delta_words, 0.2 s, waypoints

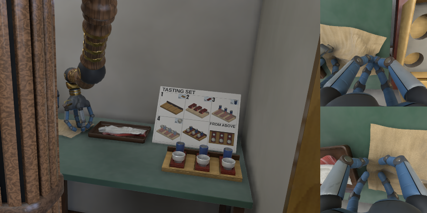R -390 595 1533, 16 99 -4, -49 12 86, 48, tips 0 -33 179, 33 -1 179, -1 34 178, -33 0 179. L -579 559 1578, 7 100 -2, -86 5 -50, 2, tips 0 10 180, 11 2 180, -1 -11 180, -11 -2 182. Base. Camera 617, 2 28 96, 100 -6 0

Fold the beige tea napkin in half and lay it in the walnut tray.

R left 1 down 2 near 1 tipaway 0 close 13t500508497i492501496m501490496r508500496 L right 0 close 2t500484491i479498487m501522487r524502485 B500500500
